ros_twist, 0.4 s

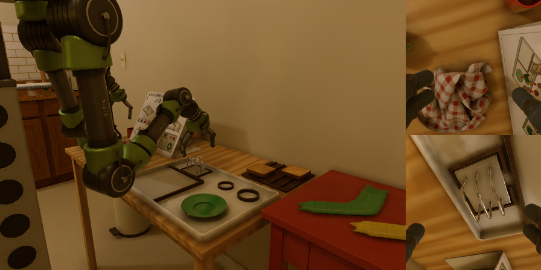R 495 -81 867, 19 25 -95, -95 29 -11, 107, tips 0 -62 146, 12 62 147, -12 61 147. L 429 502 909, 0 -1 -100, 96 -28 0, 84, tips 0 51 145, 12 -50 147, -12 -50 147. Base. Camera -132 -887 1201, 61 75 -27, 77 -63 -2

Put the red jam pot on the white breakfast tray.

right_twist: {linear: {x: 0.014, y: -0.019, z: 0.013}, angular: {x: 0.51, y: 0.08, z: -0.48}}
right_gripper: {position: 0.107}
right_thumb: {thumb_x: 0.000, thumb_y: 0.000, thumb_z: 0.000}
right_index: {index_x: 0.000, index_y: 0.000, index_z: 0.000}
right_middle: {middle_x: 0.000, middle_y: 0.000, middle_z: 0.000}
left_twist: {linear: {x: 0.118, y: 0.160, z: -0.064}, angular: {x: 0.01, y: 0.00, z: -0.08}}
left_gripper: {position: 0.084}
left_thumb: {thumb_x: 0.000, thumb_y: 0.000, thumb_z: 0.000}
left_index: {index_x: 0.000, index_y: 0.000, index_z: 0.000}
left_middle: {middle_x: 0.000, middle_y: 0.000, middle_z: 0.000}
cmd_vel: {linear: {x: 0.000, y: 0.000}, angular: {z: 0.000}}
